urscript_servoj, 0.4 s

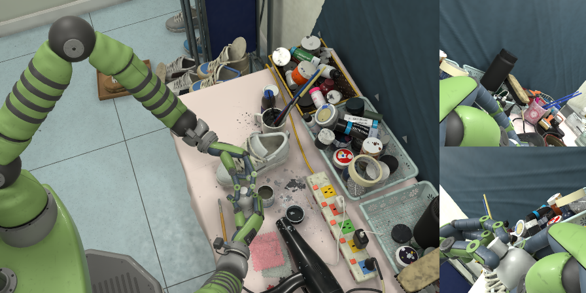R joints 9 51 8 115 -60 -52 70, 621 17 876, -2 95 -31, 99 7 13, 17, tips 15 30 148, 22 66 142, 6 58 142. L joints -2 42 -3 113 -70 -50 87, 634 -5 939, -9 -92 -37, -98 14 -11, 6, tips 16 -27 147, 15 -59 144, 7 -37 67. Torso joints 416. Camera 470 -564 2106, 11 52 -85, 94 -32 -7
servoj([0.1530, 0.8940, 0.1317, 2.0111, -1.0520, -0.9093, 1.2188]) # right
rq_move(218) # right
set_thumb([0.015, 0.030, 0.148]) # right
set_index([0.022, 0.066, 0.142]) # right
set_middle([0.006, 0.058, 0.142]) # right
servoj([-0.0344, 0.7337, -0.0564, 1.9714, -1.2139, -0.8699, 1.5269]) # left
rq_move(242) # left
set_thumb([0.016, -0.027, 0.147]) # left
set_index([0.015, -0.059, 0.144]) # left
set_middle([0.007, -0.037, 0.067]) # left
set_torso([0.416])

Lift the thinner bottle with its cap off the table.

servoj([0.0678, 0.9000, 0.1509, 2.1850, -0.4643, -1.1097, 0.8723]) # right
rq_move(250) # right
set_thumb([0.017, 0.053, 0.145]) # right
set_index([0.021, 0.046, 0.137]) # right
set_middle([0.006, 0.052, 0.140]) # right
servoj([-0.1427, 0.6862, -0.0743, 2.1906, -0.5700, -0.9249, 1.1482]) # left
rq_move(255) # left
set_thumb([0.018, -0.053, 0.145]) # left
set_index([0.019, -0.027, 0.128]) # left
set_middle([0.007, -0.036, 0.066]) # left
